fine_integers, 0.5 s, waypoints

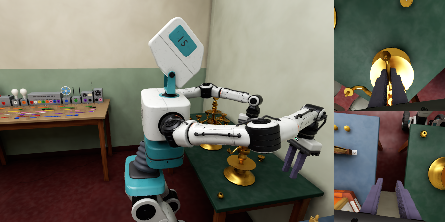R 507 -351 248, -10 0 -100, 6 100 0, 32. L 530 -17 193, -8 -6 -99, 74 -68 -2, 10. Base. Camera -117 -894 741, 18 92 -34, 98 -19 2
50714,-35107,24847,-855,-30434,-34,3231,53041,-1738,19300,28524,12544,-1540,961,0,0,0

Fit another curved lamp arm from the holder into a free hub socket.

50190,-33582,25647,-735,-30467,-22,3231,53041,-1738,20100,28537,12547,-1517,3212,-36,0,0
